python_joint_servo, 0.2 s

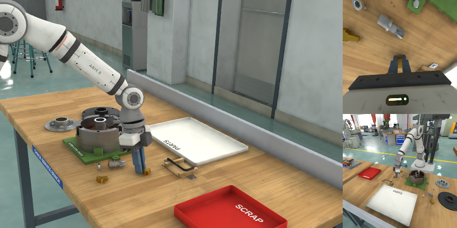R joints 13 24 107 -10 43 -130, 570 -141 14, 9 -14 -99, 82 57 -1, 11. Torso joints 347. Camera 98 -1075 580, 49 80 -35, 86 -51 4
arm.servo_j([0.219, 0.418, 1.864, -0.177, 0.745, -2.268])
arm.gripper.move(0.011)
torso.move(0.347)

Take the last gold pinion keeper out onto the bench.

arm.servo_j([0.217, 0.420, 1.867, -0.179, 0.740, -2.264])
arm.gripper.move(0.021)
